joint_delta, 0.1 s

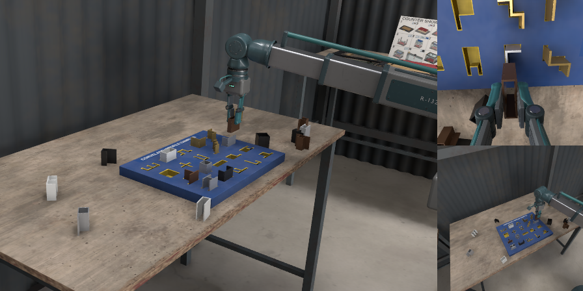R joints -12 97 138 138 -1 -97 -77, 763 152 962, 0 -1 -100, 100 -2 0, 14. Torso joints 607. Base. Camera -9 1518 1465, 48 -80 -36, -84 -54 6

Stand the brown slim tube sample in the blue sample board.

R438500497497504499562486
